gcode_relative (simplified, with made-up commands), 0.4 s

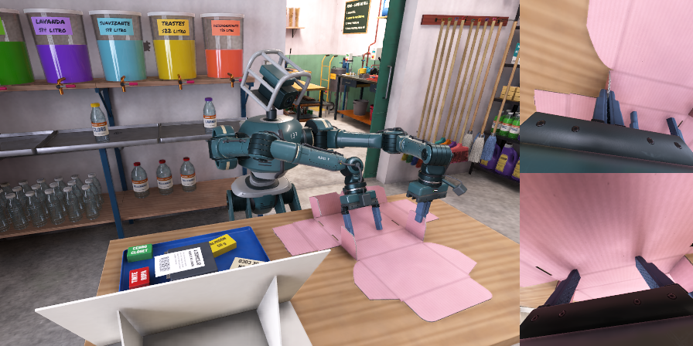R 522 148 868, 52 3 -86, -7 100 0, 100. L 583 299 921, 1 -2 -100, 6 -100 2, 2. Base. Camera 1210 -424 1429, -87 27 -40, 30 95 0

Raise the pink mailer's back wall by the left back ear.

T1 G91 G1 X0.0 Y0.0 Z0.0 A0.0 B0.0 C0.0 S100.2
T2 G91 G1 X-7.0 Y0.1 Z4.4 A0.6 B-6.0 C0.0 S2.9
